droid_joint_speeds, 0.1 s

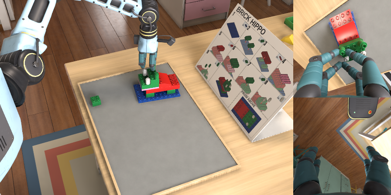R joints -14 133 28 98 132 -92 -66, 413 -322 347, 0 0 -100, 0 100 0, 112, tips 19 -66 131, 19 66 131, -19 66 131, -19 -66 131. L joints 26 119 -57 93 -65 65 -102, 267 627 120, -1 3 -100, 18 -98 -3, 10, tips 19 13 131, 19 -13 131, -19 -6 130, -19 5 130. Torso joints 580. Base. Camera 584 -304 913, -23 68 -70, 94 33 0

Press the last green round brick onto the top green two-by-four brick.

[0.00, 0.00, 0.00, 0.00, 0.00, 0.00, 0.00, 0.00, 0.000, 0.000, 0.000, 0.000, 0.000, 0.000, 0.000, 0.000, 0.000, 0.000, 0.000, 0.000, 0.04, 0.07, -0.01, -0.03, 0.06, 0.06, -0.08, 0.88, 0.000, 0.025, 0.004, 0.000, -0.022, 0.001, 0.000, -0.023, 0.002, 0.000, 0.023, 0.001, 0.000, 0.000, 0.000, 0.00]
